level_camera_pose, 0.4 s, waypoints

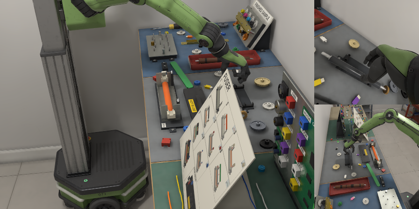R 242 754 1349, -3 100 3, 100 3 9, 37, tips 15 21 124, 24 73 126, 6 72 125, -10 40 66. Base. Camera 843, -3 53 85, 100 6 0
R561688587497600503600503509037t500500500i500500500m500500500r500500500 B500500500

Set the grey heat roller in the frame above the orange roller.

R561700588497600501600503508037
